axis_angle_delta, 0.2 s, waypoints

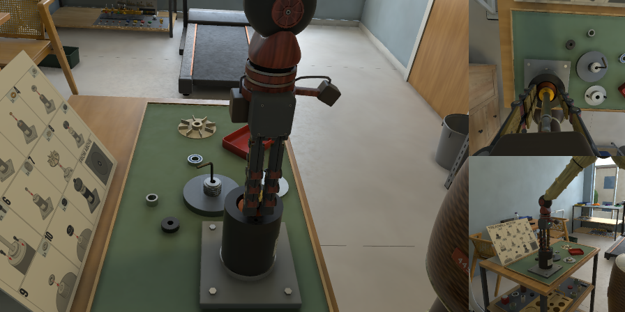R 596 -96 175, 1 0 -100, -16 -99 0, 47. Base. Camera 790 340 568, -27 -77 -57, -95 29 6

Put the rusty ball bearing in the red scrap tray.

position: 0.0 0.0 0.0; gripper: 0.7
base: 0.0 0.0 0.0
